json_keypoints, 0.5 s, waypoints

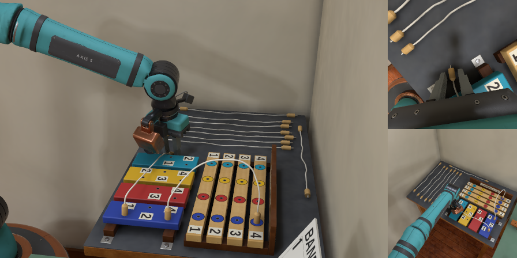R 571 -261 24, 14 8 -99, 48 -88 0, 27. Base. Camera 45 -1278 642, 46 78 -43, 86 -51 0
{"arm": {"points": [554.5, -270.3, 142.9, 560.1, -240.4, 24.4, 582.6, -281.2, 24.4]}, "base": [0.0, 0.0, 0.000]}

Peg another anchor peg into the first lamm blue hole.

{"arm": {"points": [553.2, -270.4, 139.9, 565.3, -252.2, 21.4, 575.0, -269.8, 21.4]}, "base": [0.1, 0.0, 0.000]}
